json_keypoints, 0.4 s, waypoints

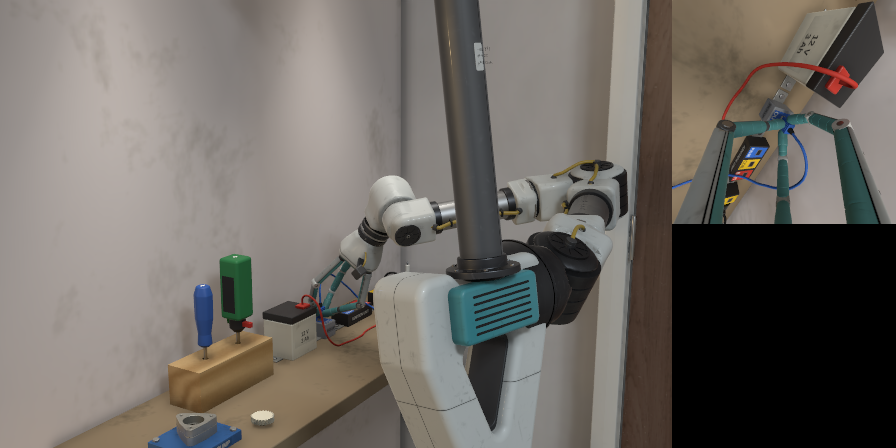R 643 -250 51, 54 16 -83, 79 26 56, 8, tips 0 -5 195, 12 5 197, -12 5 197. Base. Camera -611 755 590, 75 -62 -22, -64 -77 -2
{"arm": {"points": [579.2, -268.7, 150.8, 632.6, -253.4, 43.6, 654.4, -246.3, 58.9], "thumb": [0.0, -4.6, 195.3], "index": [12.1, 4.5, 197.4], "middle": [-12.2, 4.6, 197.5]}, "base": [0.0, 0.0, 0.000]}

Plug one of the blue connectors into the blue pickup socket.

{"arm": {"points": [579.0, -268.7, 144.2, 626.6, -255.0, 33.0, 658.8, -244.5, 55.5], "thumb": [0.0, -0.4, 194.2], "index": [-24.0, -3.0, 180.4], "middle": [23.9, -4.2, 180.5]}, "base": [0.0, 0.1, 0.000]}
